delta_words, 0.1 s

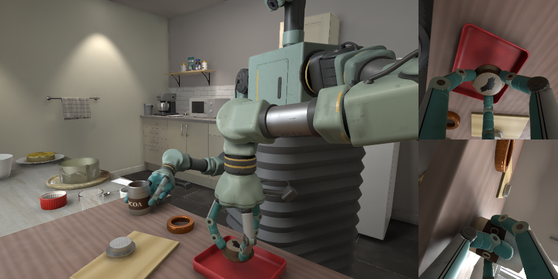R -180 316 730, -17 34 -92, -38 -89 -26, 57, tips 0 27 103, 9 8 148, -61 35 147. L 56 281 455, 0 100 0, 22 0 -98, 45, tips 0 29 146, 27 -16 147, -27 -16 147. Base. Camera 341, 0 16 99, 100 0 0

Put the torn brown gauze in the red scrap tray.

R right 0 tipaway 0 close 15t500500502i491501496m510494502 L down 3 away 1 close 15t500489496i483510493m518510493 B500500500
